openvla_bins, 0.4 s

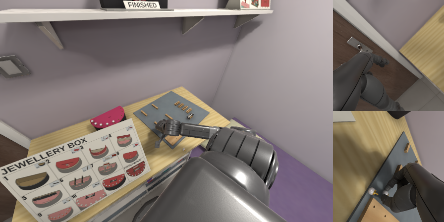R -14 141 721, 23 51 83, -75 -45 49, 1, tips 15 36 124, 16 59 125, 7 45 63, -10 43 56, -22 42 51. L -742 180 292, -1 72 69, 35 65 -67, 96, tips 15 13 123, 23 -104 125, 6 -106 126, -10 -40 66, -21 -39 59. Base. Head -47 43. Camera 628, 2 -72 -70

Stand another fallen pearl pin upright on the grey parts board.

131 117 118 119 120 129 0 128 128 128 128 128 128 128 128 128 128 128 128 128 128 128 128 128 128 128 128 128 255 128 128 128 128 128 128 128 128 128 128 128 128 128 128 128 128 128 128 128 128
